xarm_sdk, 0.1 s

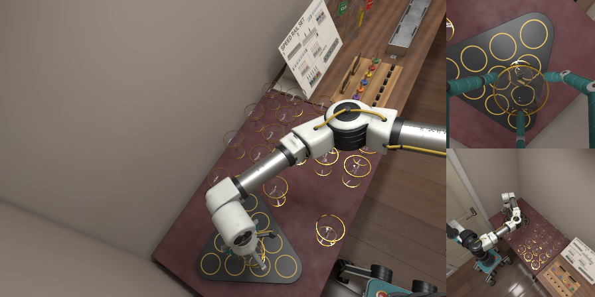R 576 49 162, -1 0 -100, 2 100 0, 80, tips 0 -46 199, 40 24 199, -40 23 199. Base. Camera 412 174 1069, 37 -41 -83, -90 -40 -20
arm.set_servo_cartesian([576.0, 49.1, 162.3, -179.8, -0.5, 178.9])
arm.set_gripper_position(387)
arm.move_thumb(0.0, -45.7, 198.9)
arm.move_index(40.3, 23.5, 199.2)
arm.move_middle(-40.1, 23.2, 199.2)
base.move(0.0, 0.0, 0.0)

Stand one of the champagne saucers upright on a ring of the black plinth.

arm.set_servo_cartesian([619.8, 82.6, 162.0, -180.1, 0.0, 179.0])
arm.set_gripper_position(315)
arm.move_thumb(0.0, -30.6, 196.6)
arm.move_index(18.7, 10.6, 195.3)
arm.move_middle(-19.0, 10.4, 195.2)
base.move(0.0, 0.2, 0.0)
